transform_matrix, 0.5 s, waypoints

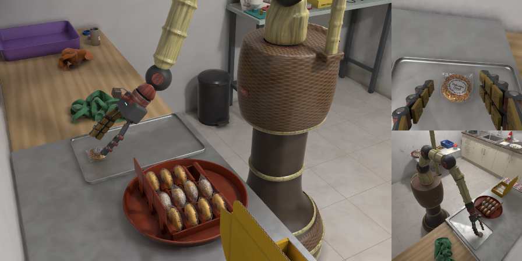R 797 114 60, 71 -9 -70, 4 -99 16, 76. Base. Camera 980 1226 778, -36 -77 -53, -91 43 -1
matrix: 0.702 0.038 0.711 0.797 0.141 -0.986 -0.087 0.114 0.698 0.161 -0.698 0.060; gripper: 0.076
base: 0.000 0.000 0.000

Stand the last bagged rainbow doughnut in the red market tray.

matrix: 0.696 0.028 0.718 0.804 0.135 -0.986 -0.093 0.111 0.706 0.161 -0.690 0.030; gripper: 0.072
